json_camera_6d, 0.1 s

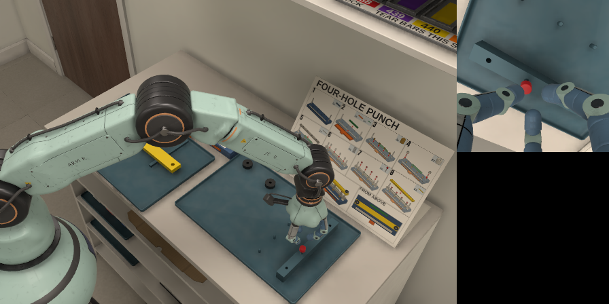R 183 205 1216, 1 69 72, 69 -53 50, 21, tips 0 -19 147, 16 9 147, -16 9 146. Base. Camera 1125, 0 -69 -73
{"arm": {"position": [0.183, 0.205, 1.216], "rotation": [-0.726, -0.494, 0.478, 0.688, -0.529, 0.497], "gripper": 0.021, "thumb": [0.000, -0.019, 0.147], "index": [0.016, 0.009, 0.147], "middle": [-0.016, 0.009, 0.146]}, "base": [0.000, 0.000, 0.000]}

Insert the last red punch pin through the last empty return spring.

{"arm": {"position": [0.188, 0.221, 1.220], "rotation": [-0.725, -0.490, 0.483, 0.688, -0.528, 0.498], "gripper": 0.022, "thumb": [0.000, -0.019, 0.147], "index": [0.016, 0.009, 0.147], "middle": [-0.016, 0.009, 0.146]}, "base": [0.000, 0.000, 0.000]}
